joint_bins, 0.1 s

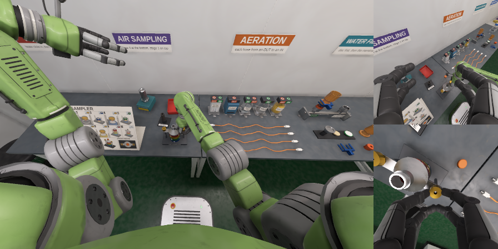R joints -27 4 88 1 38 -114 121, 513 27 136, 0 0 -100, 55 -83 0, 19, tips 17 -17 146, 18 17 146, -18 6 143, -18 -5 143. L joints 34 16 95 47 133 -160 137, 517 251 595, 62 -54 -57, -66 -75 0, 85, tips 18 50 147, 18 -50 147, -18 -50 147, -18 50 147. Torso joints 749. Base. Camera 106 4 785, 57 2 -82, 3 -100 0

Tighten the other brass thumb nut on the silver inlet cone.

128 128 128 128 128 128 128 45 128 127 128 128 130 127 128 129 128 128 127 128 128 128 128 128 128 128 128 172 128 128 128 128 128 128 128 128 128 128 128 128 128 128 128 128
